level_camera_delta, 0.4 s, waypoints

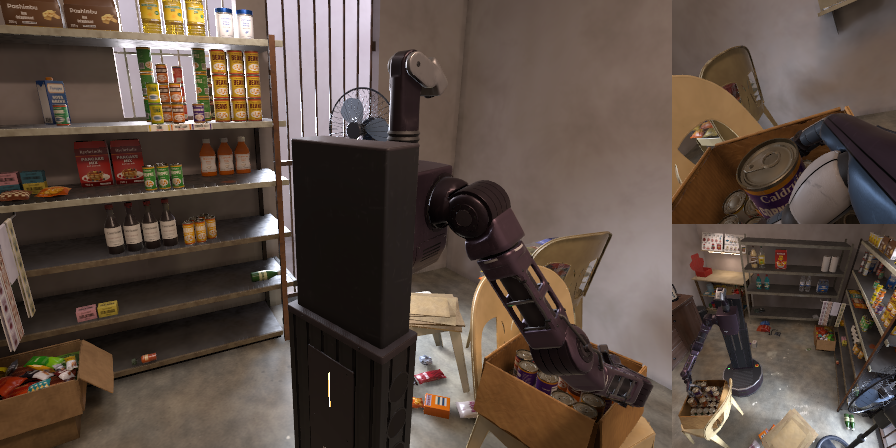R 661 668 890, -34 46 82, 93 0 38, 65, tips 12 1 105, 20 79 107, 5 78 105, -9 34 55, -18 33 50. Base. Camera 1348, 0 30 95, 100 1 0

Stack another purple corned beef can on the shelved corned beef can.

R500500500500500500494t500506500i500508498m500492500r500500500l500500500 B500500500
